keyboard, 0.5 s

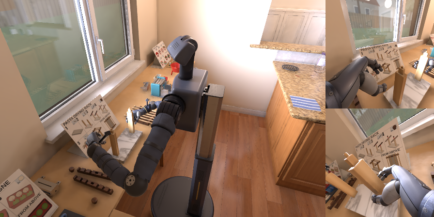R -238 932 1194, -31 38 -87, -94 0 33, 53, tips 15 13 124, 24 80 125, 6 81 126, -10 40 61, -21 39 56. L -366 812 870, 18 73 65, 76 31 -56, 37, tips 15 -20 124, 24 -73 125, 6 -73 125, -10 -40 66, -22 -38 60. Base. Camera 1059, 0 56 83, 100 0 0

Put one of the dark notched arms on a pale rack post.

R> d22 r42 w46 i1 j1 ring 0 -1 2 little 0 -1 3 L> a47 f25 s25 k4 e12 j16 x1 little 0 -1 0
